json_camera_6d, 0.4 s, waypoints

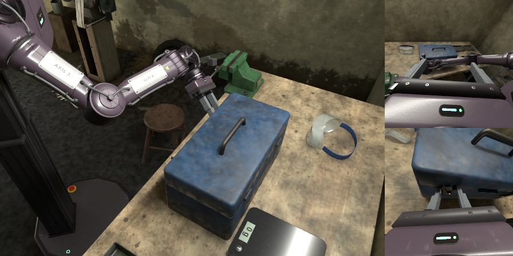R 76 -54 1009, 49 87 2, -49 30 -82, 40. L -192 -454 892, 49 80 -35, -82 27 -51, 110. Camera 786, -1 -73 -69
{"right": {"position": [0.076, -0.054, 1.009], "rotation": [0.718, -0.397, -0.571, -0.489, 0.295, -0.821], "gripper": 0.040}, "left": {"position": [-0.192, -0.454, 0.892], "rotation": [0.314, -0.530, -0.788, -0.815, 0.275, -0.510], "gripper": 0.110}}

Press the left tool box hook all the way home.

{"right": {"position": [0.072, -0.049, 1.004], "rotation": [0.623, -0.311, -0.718, -0.522, 0.518, -0.678], "gripper": 0.021}, "left": {"position": [-0.191, -0.454, 0.893], "rotation": [0.315, -0.529, -0.788, -0.815, 0.275, -0.510], "gripper": 0.110}}
